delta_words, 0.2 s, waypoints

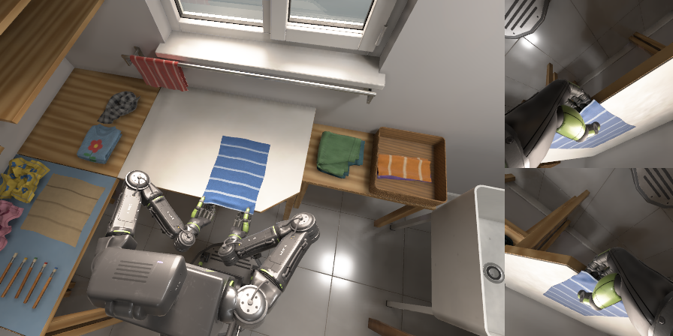R -91 1073 245, 24 3 97, -1 100 -2, 30, tips 15 24 124, 21 69 125, 4 69 125, -13 70 121, -27 72 109. L -289 1071 298, 25 4 97, 0 -100 4, 30, tips 15 -25 125, 21 -70 125, 4 -69 125, -13 -70 122, -28 -72 109. Base. Camera 1887, -6 92 39, 100 7 0

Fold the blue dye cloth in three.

R left 1 up 5 away 1t500500500i500499500m500500500r500500500l500500500 L up 5 away 1 tipaway 0 open 1t500500500i500500500m500501500r500500500l500500500 B500500500
